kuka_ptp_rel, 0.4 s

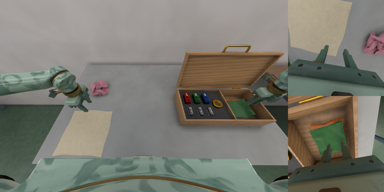R joints 74 65 -90 41 123 -84 -2, 431 -658 89, 0 0 -100, 1 -100 0, 30. L joints 97 65 -114 116 -123 82 -62, 393 318 121, 0 0 -100, 100 -1 0, 48. Torso joints 384. Base. Head 0 54. Camera 123 0 591, 58 0 -81, 0 -100 0

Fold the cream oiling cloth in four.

R: PTP_REL {A1 2.70, A2 4.07, A3 1.54, A4 8.31, A5 -2.13, A6 -3.81, A7 6.45}
L: PTP_REL {A1 -0.12, A2 -0.07, A3 -0.03, A4 -0.11, A5 0.00, A6 -0.13, A7 0.02}
